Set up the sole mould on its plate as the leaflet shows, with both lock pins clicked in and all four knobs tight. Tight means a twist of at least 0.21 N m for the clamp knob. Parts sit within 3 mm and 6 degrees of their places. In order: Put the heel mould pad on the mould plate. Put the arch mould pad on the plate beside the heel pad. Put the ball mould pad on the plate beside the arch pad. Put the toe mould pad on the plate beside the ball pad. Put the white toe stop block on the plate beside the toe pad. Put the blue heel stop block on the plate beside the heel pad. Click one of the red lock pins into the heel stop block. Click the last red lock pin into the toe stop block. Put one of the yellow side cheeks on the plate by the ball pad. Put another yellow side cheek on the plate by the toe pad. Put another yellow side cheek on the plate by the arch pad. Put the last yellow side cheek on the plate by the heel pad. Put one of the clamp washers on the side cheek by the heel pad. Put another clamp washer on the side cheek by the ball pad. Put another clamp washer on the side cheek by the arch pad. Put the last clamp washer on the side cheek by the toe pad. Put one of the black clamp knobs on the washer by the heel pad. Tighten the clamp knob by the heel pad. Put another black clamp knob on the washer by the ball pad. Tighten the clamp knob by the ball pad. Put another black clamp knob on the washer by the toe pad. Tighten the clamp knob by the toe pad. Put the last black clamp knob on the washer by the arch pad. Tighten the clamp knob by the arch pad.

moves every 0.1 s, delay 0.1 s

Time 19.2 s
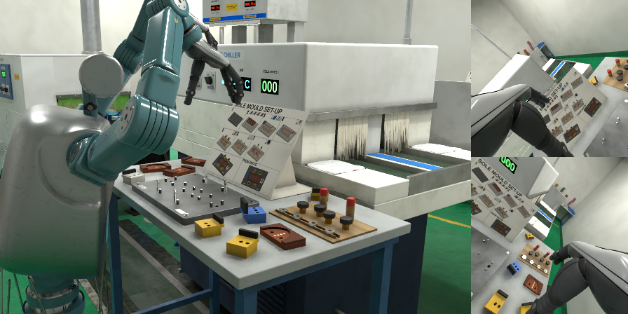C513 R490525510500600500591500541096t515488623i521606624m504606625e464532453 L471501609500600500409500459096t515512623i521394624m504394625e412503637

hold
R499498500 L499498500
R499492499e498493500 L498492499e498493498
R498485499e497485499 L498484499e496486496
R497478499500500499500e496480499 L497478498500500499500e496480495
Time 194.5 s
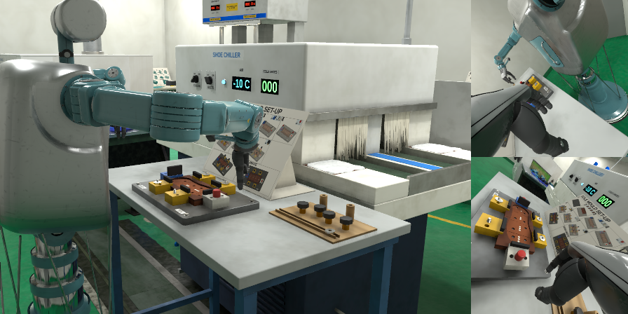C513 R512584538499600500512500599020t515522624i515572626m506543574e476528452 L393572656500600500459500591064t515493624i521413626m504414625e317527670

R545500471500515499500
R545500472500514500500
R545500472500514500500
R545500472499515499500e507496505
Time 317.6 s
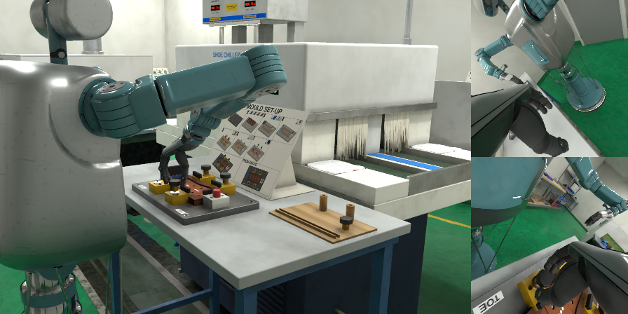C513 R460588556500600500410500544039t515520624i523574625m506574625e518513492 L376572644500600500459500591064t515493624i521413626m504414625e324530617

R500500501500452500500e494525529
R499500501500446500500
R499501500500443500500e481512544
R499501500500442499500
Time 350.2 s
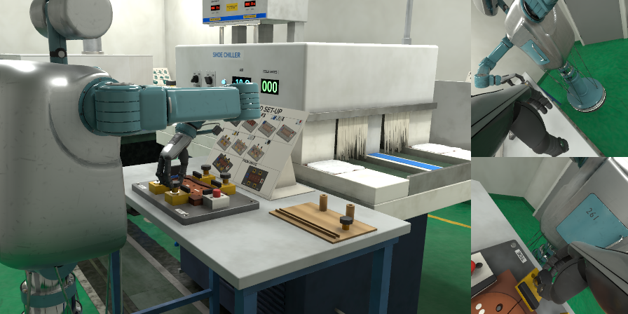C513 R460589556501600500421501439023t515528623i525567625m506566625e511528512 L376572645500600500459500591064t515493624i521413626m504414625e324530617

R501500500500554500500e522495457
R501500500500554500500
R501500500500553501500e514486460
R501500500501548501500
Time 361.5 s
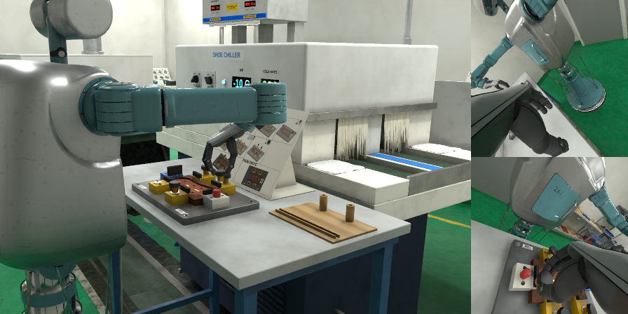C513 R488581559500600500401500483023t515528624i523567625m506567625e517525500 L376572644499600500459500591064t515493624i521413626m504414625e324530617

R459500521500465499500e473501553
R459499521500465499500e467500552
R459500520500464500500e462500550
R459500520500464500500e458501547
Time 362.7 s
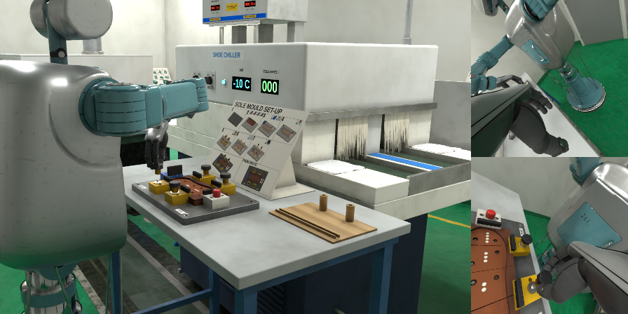C513 R443583580500600500473499404024t515528624i524567625m507567625e472528542 L376572644500600500459500591064t515493624i521413626m504414625e324530617

R500505501501500500500
hold
hold
hold
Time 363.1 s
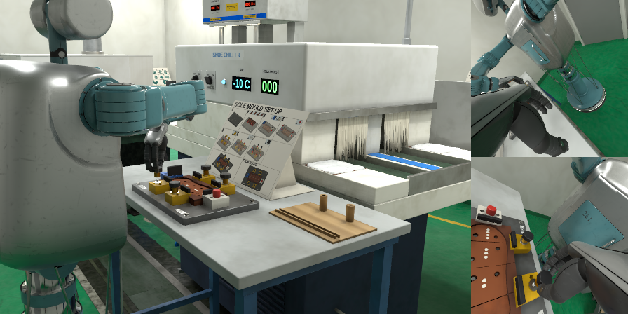C513 R442585581500600500473500404024t515528624i524567625m507567625e472528542 L376572644500600500459500591064t515493624i521413626m504414625e324530617

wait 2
R500502500
R500504500
R500505500
R500505500
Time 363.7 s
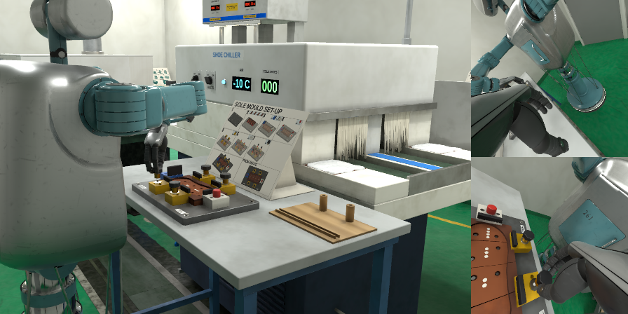C513 R442586581500600500473500404024t515528624i524567625m507567625e472529542 L376572644500600500459500591064t515493624i521413626m504414625e324530617

R500505500
R500504500
R500503500
R500503500t502512497
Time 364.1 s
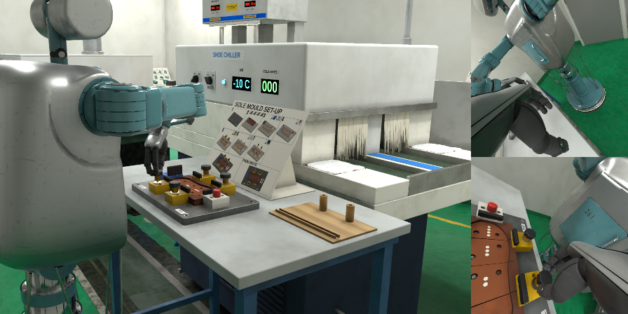C513 R443588581500600500473500404024t515528624i524567625m507567625e472530542 L377572645500600500459500591064t515493624i521413626m504414625e324530617

hold
Rt502514496i499494498m499493497
Rt502516495i498493498m499492497
Rt502518495i498492498m499491497
R500501500500504500500
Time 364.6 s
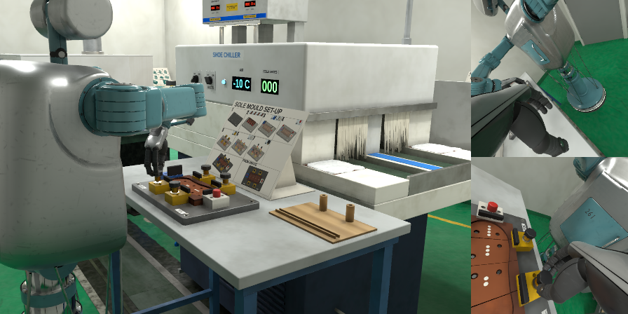C513 R443588581500600500473500404023t515528624i524566625m506566625e472530542 L376572644500600500459500591064t515493624i521413626m504414625e324530617

R500501500500525500500e518501492
R500502499500547500500
R500502499500559500500e551512472
R501501500500562501500
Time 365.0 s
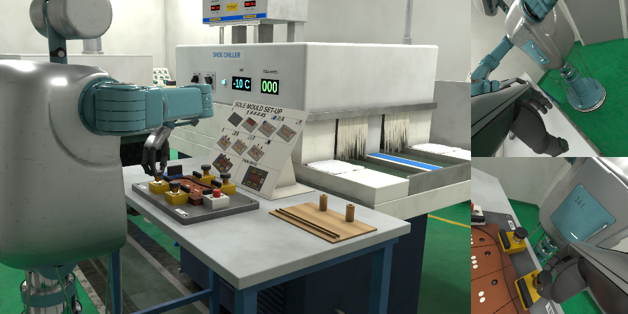C513 R443588581501600501434501425023t515528624i523566625m506566625e485532536 L376572644500600500459500591064t515493624i521413626m504414625e324530617

R501501500500562501500e551505460
R501501500500561501500
R500501500500557501500e536488463
R500501500500553501500
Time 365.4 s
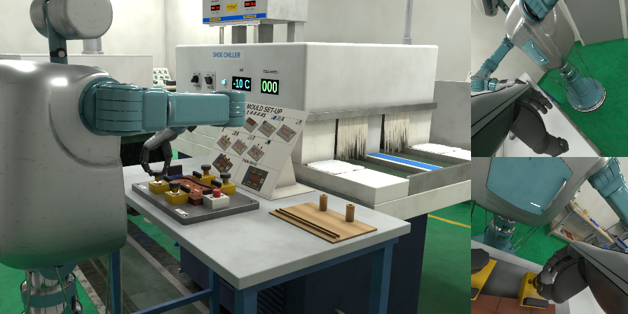C513 R443588581501600500400501503023t515528624i523567625m506566625e503531521 L376572644500600500459500591064t515493624i521413626m504414625e324530617

R500501500500547501500
R500501500501540501500e509468486
R500501499501536500500
R500501499500534500500e501486496
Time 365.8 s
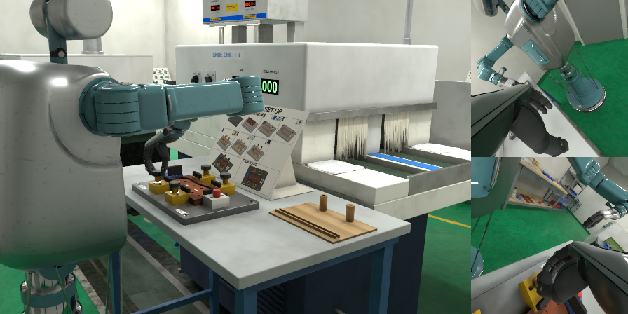C513 R443588580501600500422501563023t515528624i523567625m506566625e508518515 L376572644500600500459500591064t515493624i521413626m504414625e324530617

R500502499499536501500e505519496
R500501499500540501500e504542498
R500501500500544500500e497544505
R500501500500551500500
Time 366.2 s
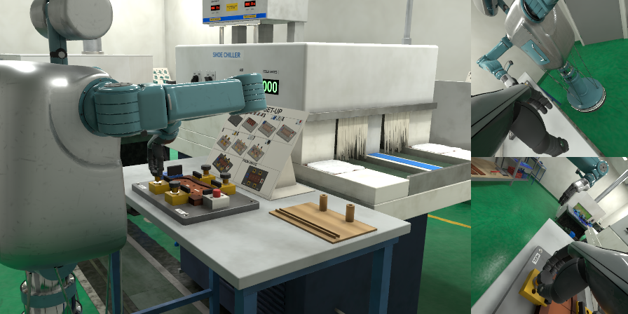C513 R443588580500600500466501594023t515528624i523567625m506566625e508530515 L377572645500600500459500591064t515493624i521413626m504414625e324530617

R500501500500558500500t501513497i499494499m500494498
R500501500500562500500t500504499i500498499m500498499e465514538
R500501500500558499500t500499500i500501500m500501500
R500501499500537499500t500499500i500502500
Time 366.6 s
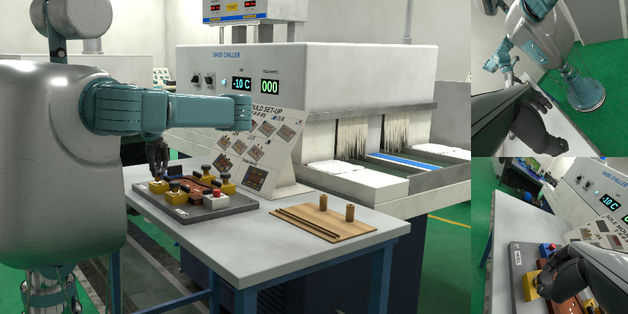C513 R442588580499600500546500589025t514527624i523567625m506567625e496537528 L376572644500600500459500591064t515493624i521413626m504414625e324530617

R500500499499515499500t501499500i500502500m500502500
Rt501498500i500503500m500502500
Rt501494500i500506500m500506500
Rm500505500
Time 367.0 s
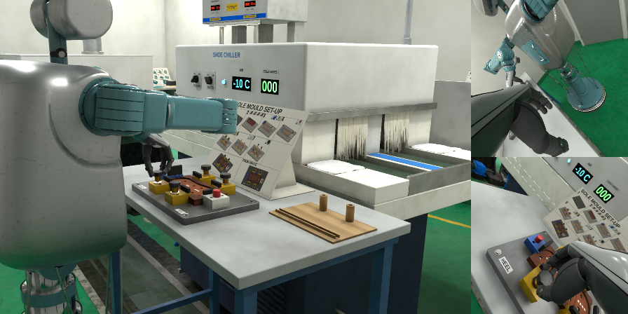C513 R442588580500600500565500576029t515525624i524570625m506569625e492538530 L377572644500600500459500591064t515493624i521413626m504414625e324530617

Ri500503500
R500500500500498500500
R500501500500481500500
R501501500500460500500e529489475
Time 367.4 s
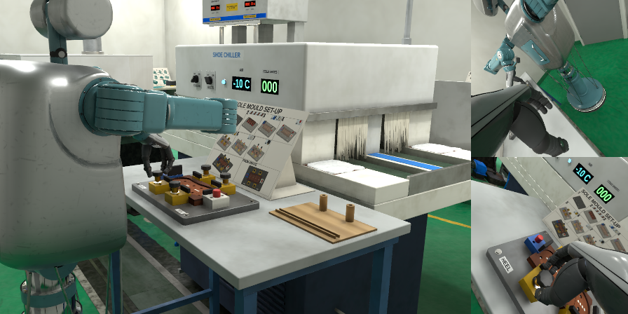C513 R442588580500600500562500579039t515520624i524574625m506574625e494538529 L376572645500600500459500591064t515493624i521413626m504414625e324530617

R502500499500448500500
R501499499500444501500e532488465
R500500500500446501500
R500500500500450501500e517482479
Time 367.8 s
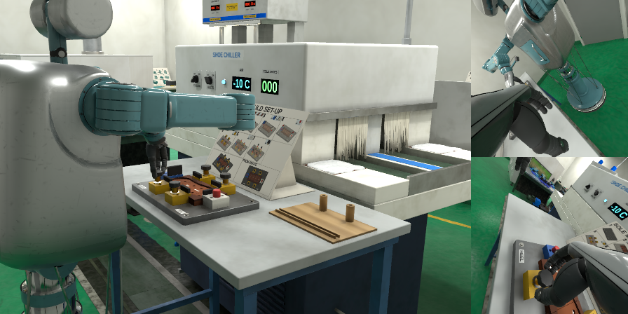C513 R443588580501600499493501600039t515520624i524574625m506574625e507533516 L377572644500600500459500591064t515493624i521413626m504414625e324530617

R500500500500454501500
R501499501500458501500
R501499502500460501500
R501499502501460501500e495506507
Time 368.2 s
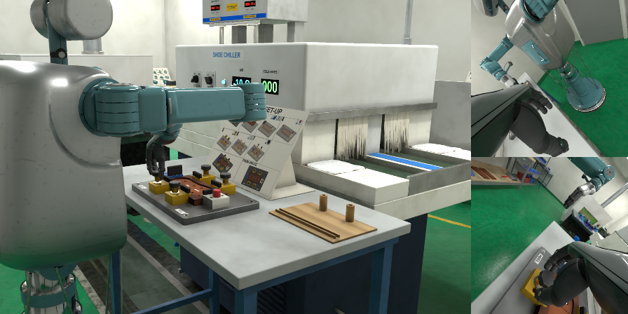C513 R443588580501600499434502575039t515520624i524574625m506574625e509528513 L376572644500600500459500591064t515493624i521413626m504414625e324530617

R500500501501458501500
R500500500500457501500
R499500500500452500500e478515526
R499500501500446500500
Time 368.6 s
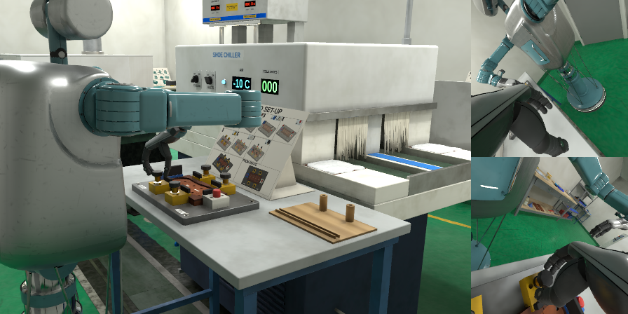C513 R443588580500600500403500523039t515520624i524574625m506574625e504534520 L377572644500600500459500591064t515493624i521413626m504414625e324530617

R499499501500444500500
R499500500500444500500e457499538
R500500500501443499500
R500500500501443499500t500503500i500498500m500498500
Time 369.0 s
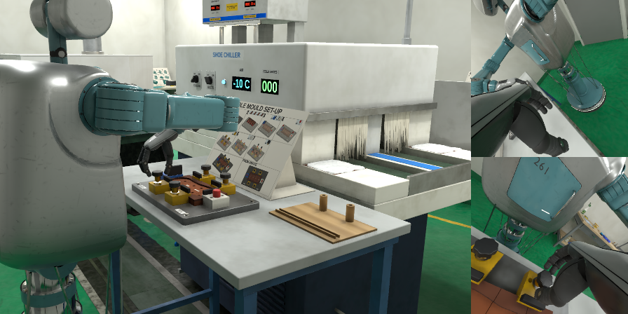C513 R443588581499600500416499445039t515520624i524574625m506574625e486535535 L377572645499600500459500591064t515493624i521413626m504414625e324530617

R499501500500444498500t500506500i500493500m500493500e452492526
R500500501500446498500i500491500m500496500
R501500501500461498500t500505500i500496500m500496500
R501500500501480498500t500504500i500496500m500496500
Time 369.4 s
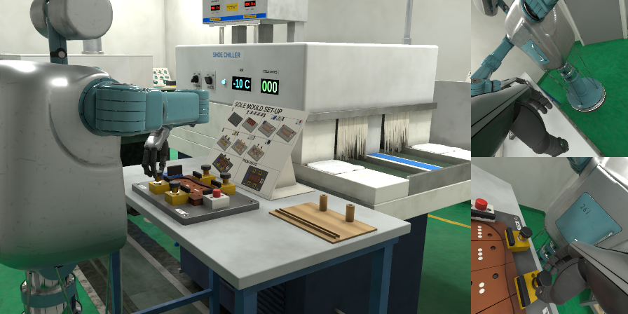C513 R442588581498600499479499402028t515525624i524568625m506569625e470533543 L376572645500600500459500591064t515493624i521413626m504414625e324530617

R501500500501496498500t500499500i500501500
R501500500500506499500t500505498i500497499m500499499
R501501501500526499500t501513496i499493498m500497498e515501494
R501501501501547499500t501515496m500496498
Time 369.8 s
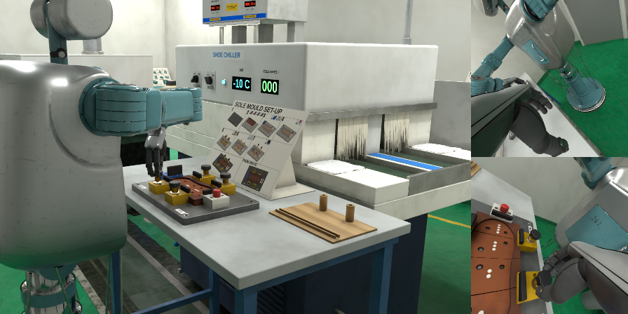C513 R442588581500600500481500402026t515526624i524567625m506567625e472533542 L376572644500600500459500591064t515493624i521413626m504414625e324530617

R501500500500558500500
R501500499500560501500t503514497i499492498m500494498e551506470
R501500499500561500500t503516496i499491498
R501499499500561500500t504516496i499490498m500493498
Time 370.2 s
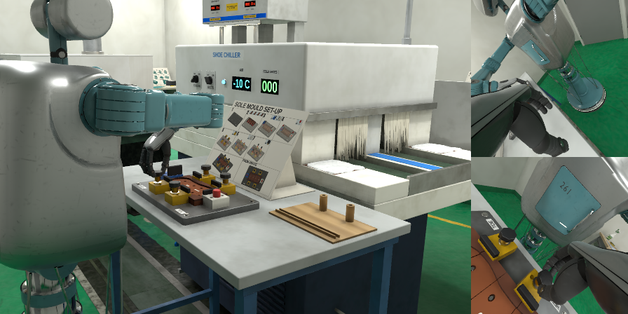C513 R443588581501600501415501447023t514528624i524567625m506567624e492535531 L377572645500600500459500591064t515493624i521413626m504414625e324530617

R501500499500560501500t504517495i498489497m500492497e543496460
R501500499501558501500
R500499499501551501500e525475472
R500499499501542501500
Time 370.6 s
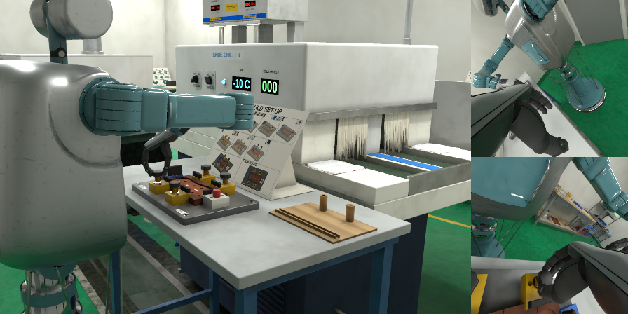C513 R443588581501600500404501529023t514528624i524566625m506566624e507530517 L376572644500600500459500591064t515493624i521413626m504414625e324530617

R500500499500537501500
R500499499500536501500
R499500498500535500500e503498496
R499500498500535500500e504524496
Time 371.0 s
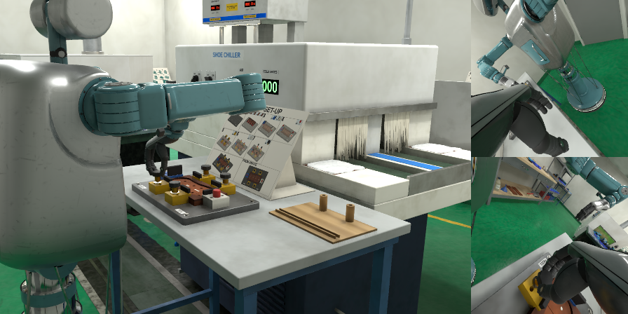C513 R443588580501600500433501575023t514528624i524566625m506566624e509523514 L376572645500600500459500591064t515493624i521413626m504414625e324530617

R500499499500538500500e500531500
R500499499500546500500t505517495m500492498
R499499499501552499500
R499500500501557499500
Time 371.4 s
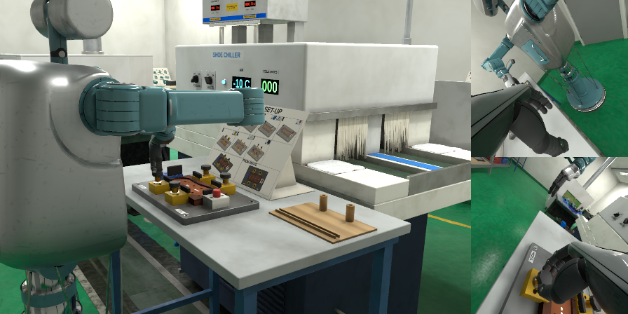C513 R443588580500600499488501599023t515528624i524567625m506566624e506533517 L376572644500600500459500591064t515493624i521413626m504414625e324530617

R499499500501559500500t503514497i499491498m500494498e465511538
R499499500500560500500t501506499i499497499m500498499e459506539
R498499500500558499500t499500500i500501500m500501500e457494537
R498499500500539498500t500499500i500502500m500502500
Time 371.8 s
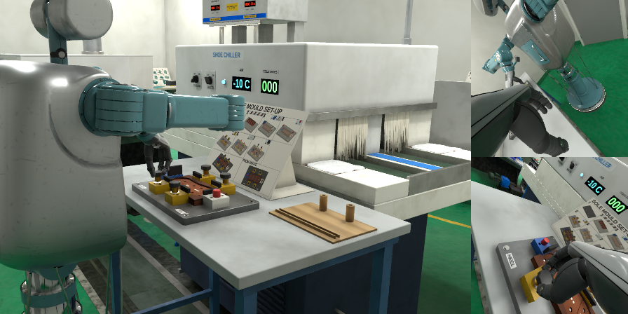C513 R443588580498600499567501574024t515527624i524567625m506566625e490535532 L376572644499600500459500591064t515493624i521413626m504414625e324530617

R499499500500516498500i500502500m500502500
Rt501498500i500502500m500502500
Rt501495500i500505500m500505500
Rt500494500
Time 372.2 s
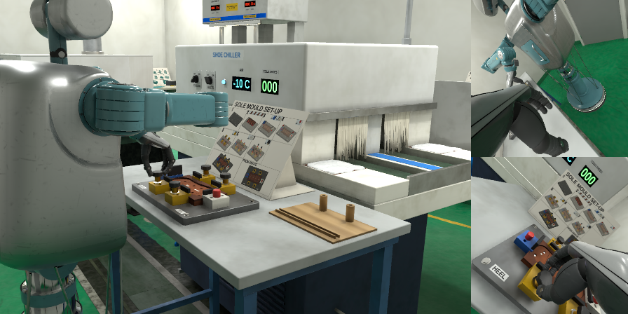C513 R442588580500600500583500556029t515525624i524570625m506569625e487535535 L377572644500600500459500591064t515493624i521413626m504414625e324530617

hold
R501500500500496500500e503492499
R501500500500475500500e518482489
R501500500500453500500
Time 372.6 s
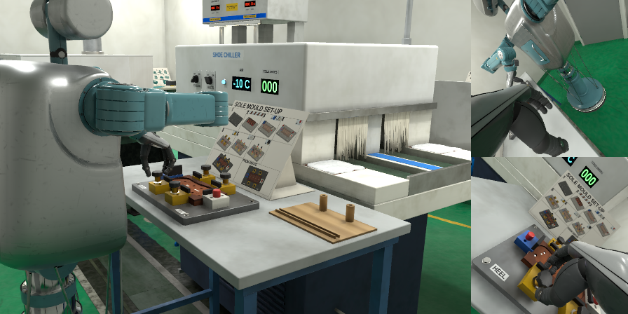C513 R442588580500600500579500561038t515520624i524574625m507573625e490531533 L376572645500600500459500591064t515493624i521413626m504414625e324530617

R501500499500441501500e540485465
R500500499500439501500
R500499499500441500500e532489464
R500500500500444500500
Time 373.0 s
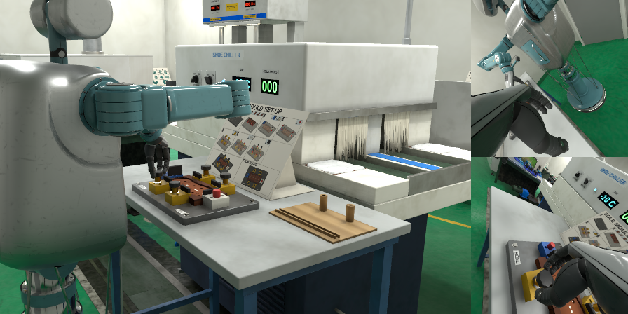C513 R443588580501600499508501600038t515520624i524574625m506574625e505526519 L377572644500600500459500591064t515493624i521413626m504414625e324530617

R500499500500451501500
R501499500500458502500
R501499501500463501500
R501500502501464501500
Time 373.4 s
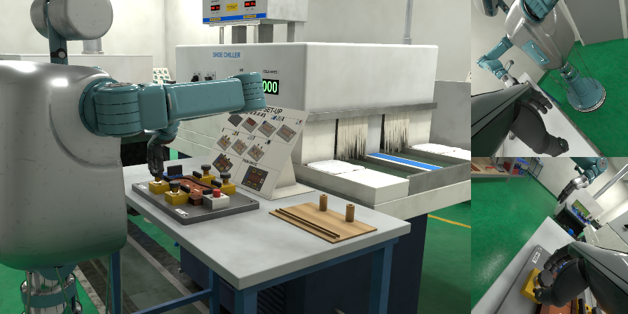C513 R443588580501600499444501583038t515520624i524574625m506574625e509522514 L376572644500600500459500591064t515493624i521413626m504414625e324530617

R500499502501464501500
R499499501500463501500e496535506
R499500500500461500500e490544511
R500501500500454500500
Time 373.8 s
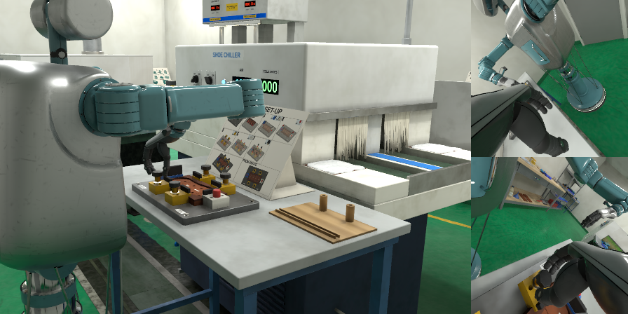C513 R443588580500600500410500543038t515520624i524574625m506574625e507534516 L376572644500600500459500591064t515493624i521413626m504414625e324530617

R500501501500446500500
R499500501500441500500
R499500500500439499500t501502500i500498500m500498500
R500500500501439499500t501505500i500495500m500495500e450491540
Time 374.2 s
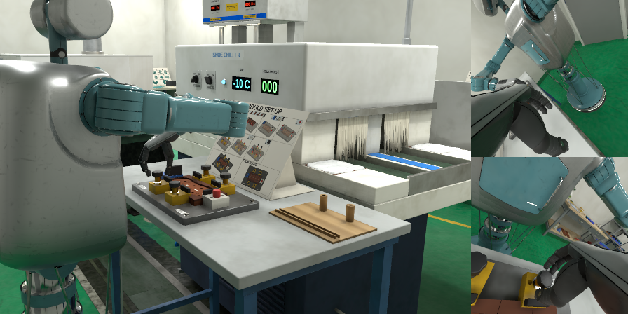C513 R443588581499600500406499466038t515520624i524574625m506574625e492539531 L376572645499600500459500591064t515493624i521413626m504414625e324530617

R500500501501441499500
R500500501500458498500t500504500i500495500m500495500
R500500500500479498500t500504500i500495500m500495500
R501500500500495498500
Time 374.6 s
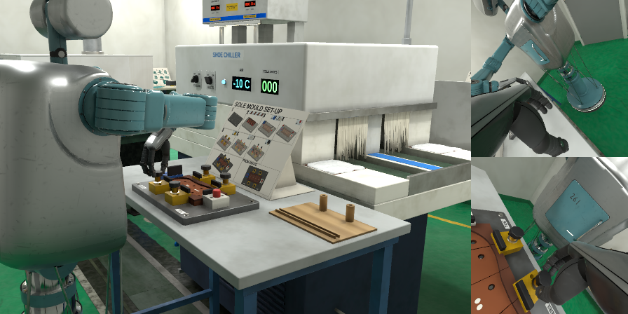C513 R442588581499600500450499413028t515524624i524568625m506568625e477536540 L376572645500600500459500591064t515493624i521413626m504414625e324530617

R501500500500506499500t500502500i499499500m500499500
R501501501501527499500t501509498i499496499m500497499e523501488
R501501500501548499500t502516496i499493498m500494497
R502500499500559500500t502518494i499491497m499492496
